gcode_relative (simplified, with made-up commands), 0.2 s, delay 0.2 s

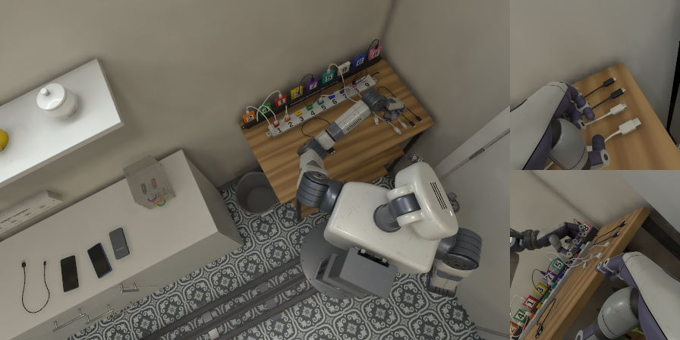R 416 -86 842, -3 100 2, 100 3 1, 96, tips 15 -12 123, 21 106 124, 4 106 125, -13 107 122, -28 104 102. L 603 48 878, -12 -22 -97, -83 55 -2, 12, tips 18 -28 107, 17 -66 108, 6 -43 74, -10 -41 66, -22 -39 59. Base. Camera -201 157 2256, 23 25 -94, 42 -90 -13

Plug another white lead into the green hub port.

T2 G91 G1 X-0.4 Y-0.5 Z-6.9 A-1.6 B1.2 C-0.3 S11.6
